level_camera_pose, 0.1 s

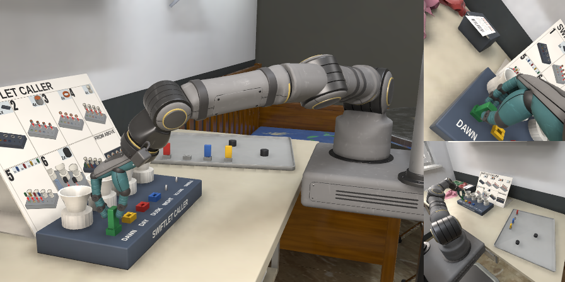R -169 314 747, 2 100 2, -94 1 33, 12, tips 13 25 105, 20 49 106, 6 50 106. Base. Camera 395, 0 24 97, 100 -1 0
R458578437502600502406501533012t500500500i500500500m500500500 B500500500

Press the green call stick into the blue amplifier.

R458575437502600502406501533025t500492499i500510499m500509499
